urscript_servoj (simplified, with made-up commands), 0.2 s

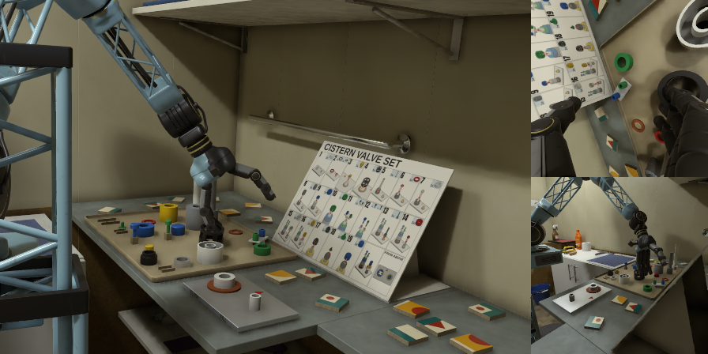R joints 19 37 -35 109 -28 24 -93, 443 -603 94, -18 -56 -81, 25 77 -58, 135, tips 0 -78 176, 30 80 178, 0 80 177, -30 76 178. Torso joints 500. Base. Camera -818 -86 447, 89 -41 -19, -40 -91 6
servoj([0.3377, 0.6487, -0.6075, 1.9091, -0.4969, 0.4125, -1.6171])
rq_move(29)
set_thumb([0.000, -0.078, 0.176])
set_index([0.030, 0.080, 0.178])
set_middle([0.000, 0.080, 0.177])
set_ring([-0.030, 0.076, 0.178])
set_torso([0.500])
set_base([0.000, 0.000, 0.0000])

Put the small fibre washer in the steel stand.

servoj([0.2729, 0.6694, -0.6718, 1.9211, -0.5305, 0.3998, -1.5648])
rq_move(21)
set_thumb([0.000, -0.082, 0.176])
set_index([0.030, 0.081, 0.178])
set_middle([0.000, 0.082, 0.177])
set_ring([-0.030, 0.080, 0.178])
set_base([0.000, 0.000, 0.0003])
